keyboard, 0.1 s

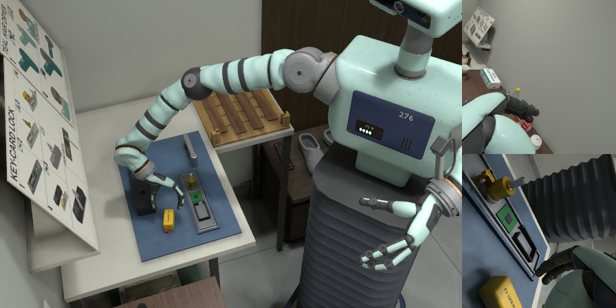R -226 1182 944, 1 88 -47, 100 0 3, 60, tips 12 2 105, 18 76 105, 3 75 105. L 189 641 456, -90 37 21, 15 -19 97, 81, tips 13 10 103, 18 -89 104, 3 -89 105. Base. Camera 1261, -2 72 70, 100 3 0

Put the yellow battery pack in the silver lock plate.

R> f5 s1 x7 thumb 0 4 0 index 0 -6 0 middle 0 -5 0
